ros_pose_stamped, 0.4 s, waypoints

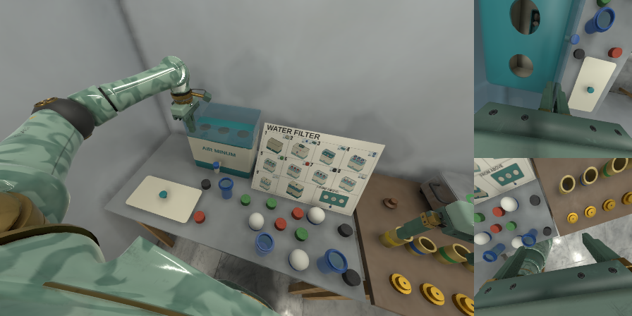R 385 -318 270, 0 0 -100, 0 -100 0, 110. L 531 402 248, 2 -3 -100, -99 -12 -1, 4. Base. Head 24 48. Camera 136 32 639, 61 27 -74, 41 -91 0
right_pose: {position: {x: 0.3847, y: -0.3179, z: 0.2704}, orientation: {x: 1.000, y: 0.000, z: 0.000, w: 0.000}}
right_gripper: {position: 0.1100}
left_pose: {position: {x: 0.5315, y: 0.4025, z: 0.2481}, orientation: {x: 0.747, y: -0.664, z: 0.017, w: 0.006}}
left_gripper: {position: 0.0039}
base: {forward: 0.0000, left: 0.0000, turn_left: 0.000}
head: {pan: 0.417, tilt: 0.837}

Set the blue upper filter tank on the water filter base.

right_pose: {position: {x: 0.3854, y: -0.3183, z: 0.2710}, orientation: {x: 1.000, y: 0.000, z: 0.000, w: 0.000}}
left_pose: {position: {x: 0.5316, y: 0.4025, z: 0.2480}, orientation: {x: 0.748, y: -0.664, z: 0.025, w: 0.009}}
left_gripper: {position: 0.0375}
base: {forward: 0.0004, left: 0.0000, turn_left: -0.001}
